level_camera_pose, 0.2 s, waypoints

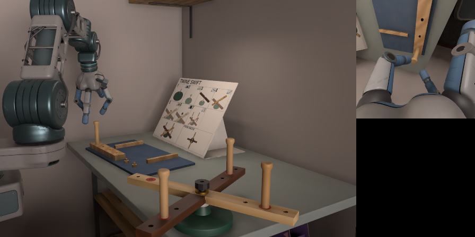R -318 190 1263, 0 97 26, -100 0 3, 36, tips 0 -27 157, 124 0 138, 0 28 157, -124 0 139. Camera 353, 0 17 98, 100 1 0
R421548566500597526400500503036t500500500i500500500m500500500r500500500

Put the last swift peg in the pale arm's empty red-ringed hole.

R420552567500596527400499503036i499500501
